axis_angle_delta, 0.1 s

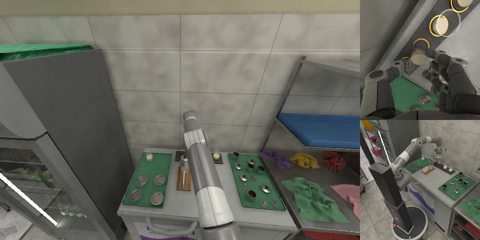R 800 -115 142, 0 -7 -100, -93 -35 3, 52, tips 0 -40 176, 30 21 178, 0 35 178, -30 18 178. Base. Camera 28 138 902, 83 -17 -54, -20 -98 0

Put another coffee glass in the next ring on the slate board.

position: -0.1 -1.9 -2.0; rotation: -0.36 -0.23 -0.91 1.7; gripper: 3.8; thumb: 0.0 1.9 -0.5; index: 0.0 -1.0 -0.3; middle: 0.0 -1.0 -0.2; ring: 0.0 -1.0 -0.3
base: 0.0 0.0 0.0
